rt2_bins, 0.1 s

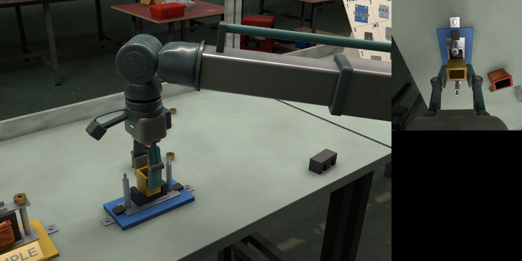R 880 -122 869, 0 0 -100, 58 -81 0, 40. Base. Camera 789 571 1303, 0 -90 -44, -100 0 0

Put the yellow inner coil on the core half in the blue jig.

0 128 128 126 128 128 128 165 128 128 128
